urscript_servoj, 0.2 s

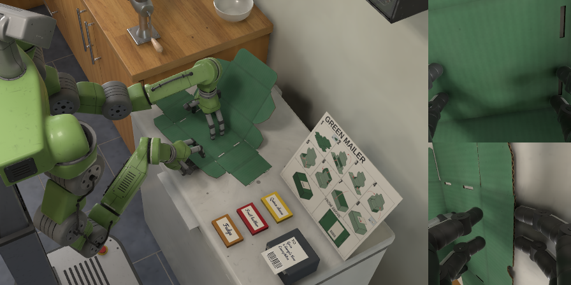R joints -26 -30 37 105 14 -84 -143, 485 -43 28, 66 15 -73, -71 -16 -68, 33, tips 19 -25 147, 18 24 147, -18 24 146, -18 -25 147. L joints -12 27 26 53 49 -133 -28, 604 87 16, 2 0 -100, -2 100 0, 120, tips 18 68 147, 18 -68 146, -18 -67 147, -18 68 146. Torso joints 702. Base. Camera -55 -1093 1623, 31 53 -79, 88 -48 2
servoj([-0.4558, -0.5185, 0.6409, 1.8350, 0.2498, -1.4615, -2.4921]) # right
rq_move(189) # right
set_thumb([0.019, -0.025, 0.147]) # right
set_index([0.018, 0.024, 0.147]) # right
set_middle([-0.018, 0.024, 0.146]) # right
set_ring([-0.018, -0.025, 0.147]) # right
servoj([-0.2068, 0.4707, 0.4503, 0.9292, 0.8553, -2.3250, -0.4842]) # left
rq_move(12) # left
set_thumb([0.018, 0.068, 0.147]) # left
set_index([0.018, -0.068, 0.146]) # left
set_middle([-0.018, -0.067, 0.147]) # left
set_ring([-0.018, 0.068, 0.146]) # left
set_torso([0.702])
set_base([0.000, 0.000, 0.0000])

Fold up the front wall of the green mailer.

servoj([-0.4453, -0.4972, 0.6660, 1.8230, 0.2759, -1.5052, -2.4898]) # right
rq_move(187) # right
set_thumb([0.019, -0.024, 0.147]) # right
set_index([0.018, 0.025, 0.147]) # right
servoj([-0.2261, 0.4671, 0.3959, 0.9317, 0.7792, -2.2715, -0.5365]) # left
rq_move(43) # left
set_thumb([0.017, 0.059, 0.149]) # left
set_index([0.018, -0.046, 0.151]) # left
set_middle([-0.018, -0.066, 0.147]) # left
set_ring([-0.018, 0.067, 0.147]) # left
set_torso([0.700])
set_base([0.000, 0.000, 0.0002])
